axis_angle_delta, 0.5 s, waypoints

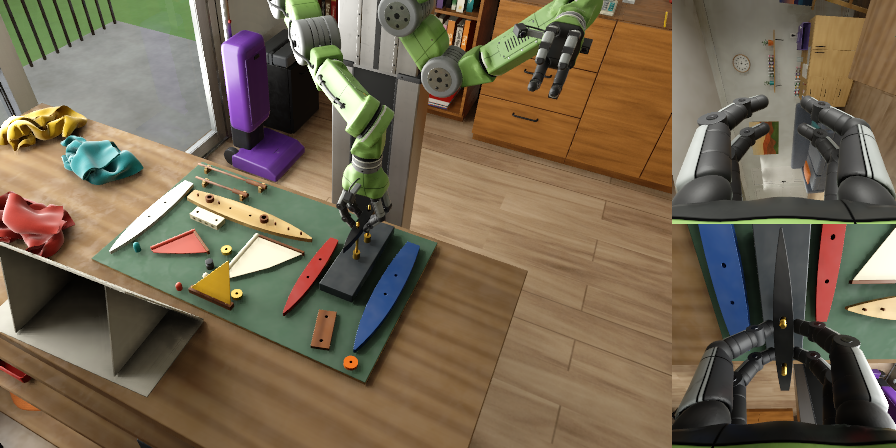R 447 204 129, 1 0 -100, 1 -100 0, 15, tips 18 -16 145, 18 15 146, -18 15 146, -18 -16 145. L 339 480 495, 100 0 -8, -8 0 -100, 35, tips 18 26 147, 18 -25 146, -18 -25 146, -18 25 146. Base. Camera 1243 534 935, -65 -32 -69, -45 89 1

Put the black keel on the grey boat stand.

right position: 0.0 0.0 -2.9; rotation: 0.81 -0.56 -0.18 0.1; gripper: 0.1; thumb: 0.0 2.2 -1.1; index: 0.0 -3.0 -1.5; middle: 0.0 -3.1 -1.6; ring: 0.0 3.1 -1.7
left position: 0.0 0.0 0.0; gripper: 3.5; thumb: 0.0 0.0 0.0; index: 0.0 0.0 0.0; middle: 0.0 0.0 0.0; ring: 0.0 0.0 0.0
base: 0.0 0.0 0.0
